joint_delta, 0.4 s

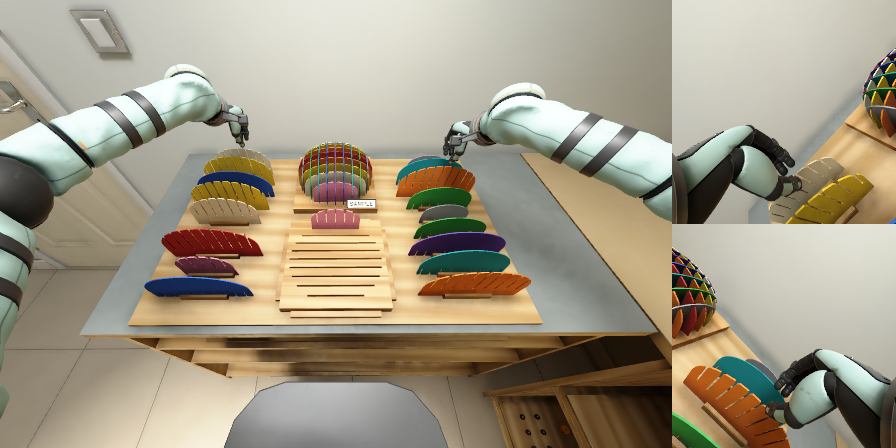R joints 74 66 -61 90 76 -68 67, 640 -278 1006, 12 0 -99, 99 0 12, 16, tips 13 25 104, 18 54 105, 4 54 105. L joints 84 53 -68 68 80 -63 57, 705 242 1009, 11 -1 -99, -99 1 -11, 12, tips 12 -26 105, 18 -51 106, 4 -50 105. Torso joints 251. Base. Head 0 45. Camera 137 0 1370, 62 0 -78, 0 -100 0

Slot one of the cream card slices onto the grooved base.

R500501500501500500500501t500500500i500500500m500501500 L499458523343535546357499t500500500i500500500m500500500 B500500500 E500500
